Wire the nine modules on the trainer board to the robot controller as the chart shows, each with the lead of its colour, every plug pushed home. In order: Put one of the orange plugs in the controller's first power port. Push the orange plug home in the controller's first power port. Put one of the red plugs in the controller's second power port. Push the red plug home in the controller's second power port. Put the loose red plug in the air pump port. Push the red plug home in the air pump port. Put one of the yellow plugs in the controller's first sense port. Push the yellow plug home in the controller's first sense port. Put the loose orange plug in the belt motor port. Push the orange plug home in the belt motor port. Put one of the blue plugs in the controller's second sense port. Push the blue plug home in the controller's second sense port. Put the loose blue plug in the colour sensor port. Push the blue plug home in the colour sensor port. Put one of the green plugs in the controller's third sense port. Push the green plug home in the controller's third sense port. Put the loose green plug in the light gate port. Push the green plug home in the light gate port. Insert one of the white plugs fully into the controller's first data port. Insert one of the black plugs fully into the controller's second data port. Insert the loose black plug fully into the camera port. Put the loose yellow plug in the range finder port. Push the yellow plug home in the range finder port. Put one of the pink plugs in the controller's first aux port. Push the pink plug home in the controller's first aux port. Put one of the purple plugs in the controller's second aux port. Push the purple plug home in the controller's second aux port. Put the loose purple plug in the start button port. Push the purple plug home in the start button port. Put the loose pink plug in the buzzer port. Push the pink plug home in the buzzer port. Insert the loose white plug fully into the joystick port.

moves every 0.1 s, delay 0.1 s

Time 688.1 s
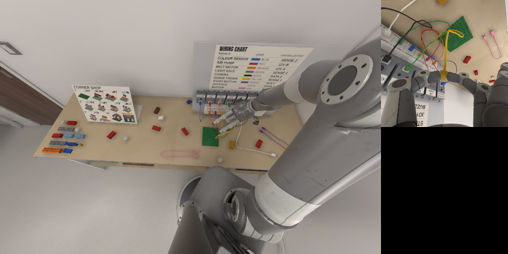C562 R561665357468590529425494434011t500480658i530624657m500514660r470622659e558528277 E533562

R554518519501523499500
R554518519500523499500
R553518519500523498500
R550518520500522498500
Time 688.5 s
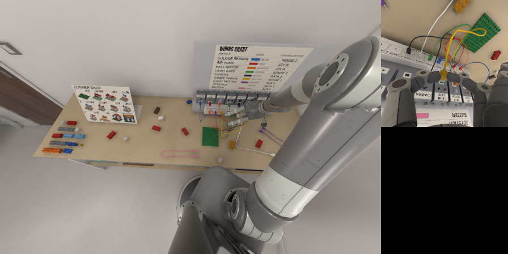C562 R586673366480590538407494465011t500480658i530624657m500514660r470622659e565533286 E533562

R541518520501518499500
R531517520501513499500
R519517520500508499500
R508516521500504499500
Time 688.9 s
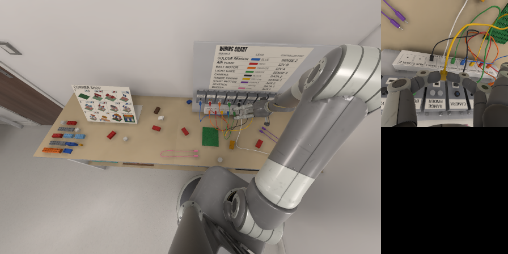C562 R603681375490591541401495489011t500480658i530624657m500514660r470622659e570541295 E533562

R503514519
R501511516
R500508511
R499505507
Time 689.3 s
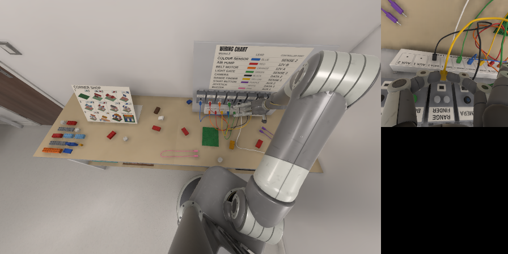C562 R604687382492591541401495491011t500480658i530624657m500514660r470622659e571548303 E533562

R500502503
R500501500
hold
hold
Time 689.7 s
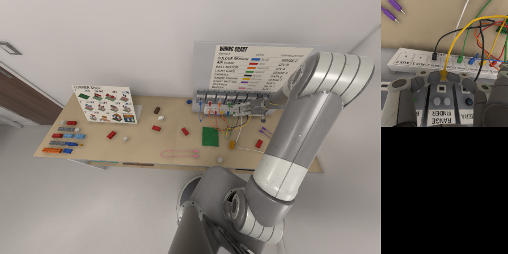C562 R604688384492591542401495491011t500480658i530624657m500514660r470622659e571549304 E533562

R499496504501500498500
R498492507501500497500
R498491507500500498500
R500494507
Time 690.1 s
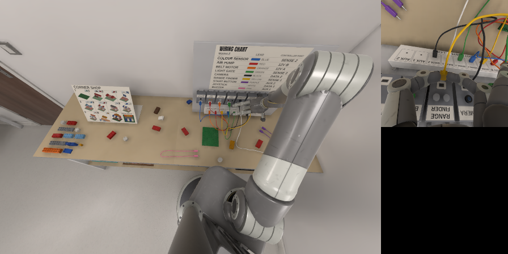C562 R604685386494590542400498491011t500480658i530624657m500514660r470622659e570548304 E533562

R501497506
R501499504
hold
hold
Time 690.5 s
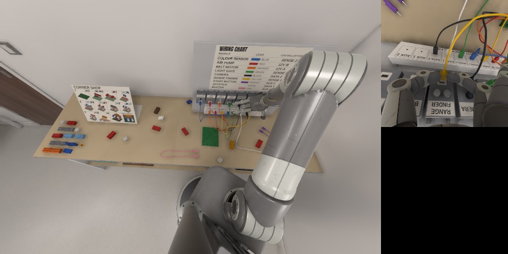C562 R604684388494591542400498491011t500480658i530624657m500514660r470622659e568549305 E533562

hold
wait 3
R500499501
R500499502
R500500502
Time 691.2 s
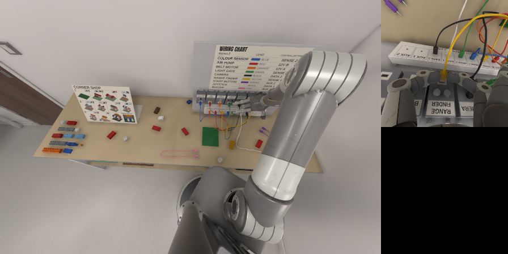C562 R604684388494590542400498491011t500480658i530624657m500514660r470622659e568549305 E533562

R500500502
R499500502
hold
R500500501500500499500
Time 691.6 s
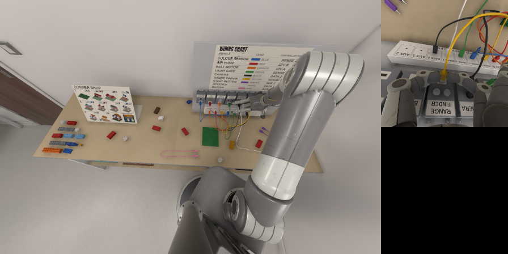C562 R604684389495591542400498491011t500480658i530624657m500514660r470622659e568549305 E533562

R500500502500500498500
R500500503499500497500
R499500504499500497500
R499500504500500499500
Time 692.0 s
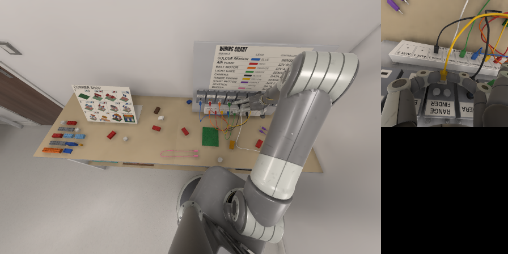C562 R604684389497591541400501491011t500480658i530624657m500514660r470622659e566549306 E533562

R500500503501500504500
R500500503501499507500
R500501505500499503500
R498500506500500498500
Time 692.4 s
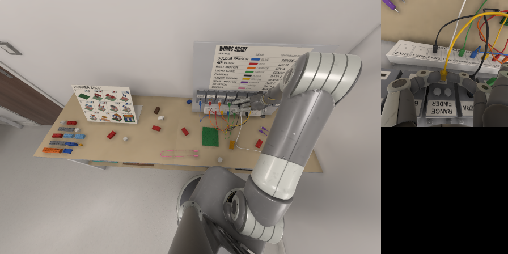C562 R604684390493590542401496490011t500480658i530624657m500514660r470622659e568550306 E533562

hold
hold
hold
hold
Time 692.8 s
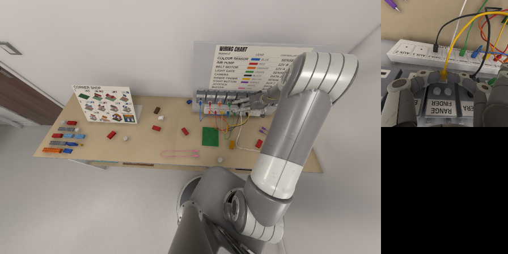C562 R604684391495591542400499491011t500480658i530624657m500514660r470622659e567550307 E533562

Rt500509496i500502498m500487493r500505495
R499500502t500504498i500501499m500493497r500503498
Rt500499500i500499500m500499500r500501500
R499500501t500498500i500499501m500501500
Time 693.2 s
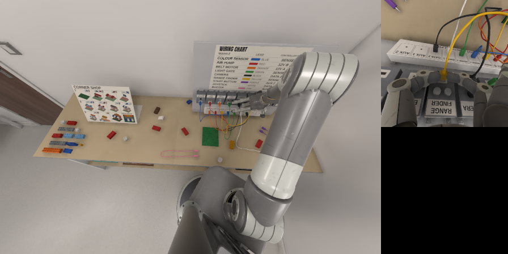C562 R604684390495591542400499491011t500480658i530625656m500515661r470624658e567550306 E533562

R499500500t500497500m500503500
R500501498505500501500t500496500m500504500r500499501
R500501496510501502500t500495500m500507499r500501499
R502500494511502502500r500502498e538494477
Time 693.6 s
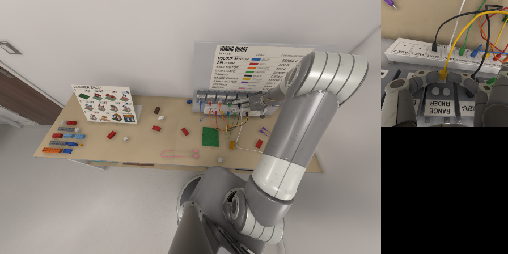C562 R604684390494588547400498491019t500476658i530625657m500518661r470622660e570549305 E533562

R501500494510502502500t500500499m500503500e538497478
R500500495510501502500t500501500
R499501495510501502500t500502500r500504497
R499502495509501502500e517503493
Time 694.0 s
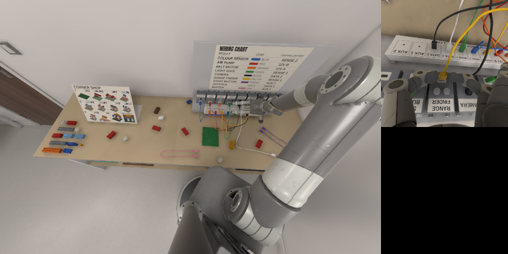C562 R603684388493580560400496493024t500475658i530624657m500522660r470621660e584547296 E533562

R499502496509501502500e511504497
R499503496511501502500r500501499
R499505494514502502500
R500505494515503502500
